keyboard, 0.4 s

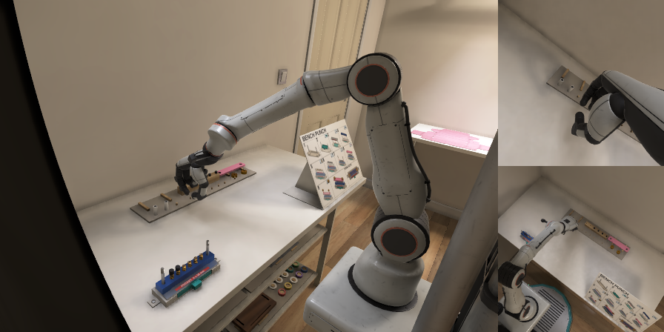R -163 521 880, 1 100 -1, -76 1 65, 7, tips 24 46 155, 25 87 157, 9 62 105, -14 57 93, -30 55 85. Base. Camera 1406, 3 41 91, 100 -7 0

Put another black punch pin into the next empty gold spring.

> a7 f4 w95 x1
